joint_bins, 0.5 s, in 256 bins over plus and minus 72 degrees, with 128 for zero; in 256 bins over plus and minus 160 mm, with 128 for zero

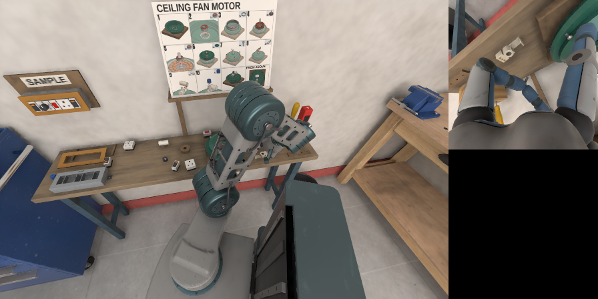R joints 98 45 13 126 -41 24 -66, -106 -529 107, 25 -56 -79, 50 -62 60, 0, tips 0 -9 128, 117 0 144, 0 10 129, -115 0 145. Torso joints 516. Base. Head -78 48. Camera -44 85 707, 14 -66 -74, -98 -21 0

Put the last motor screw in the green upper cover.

123 128 108 150 132 122 70 0 128 128 128 128 128 128 128 128 128 128 128 128 128 128 128 128 128 128
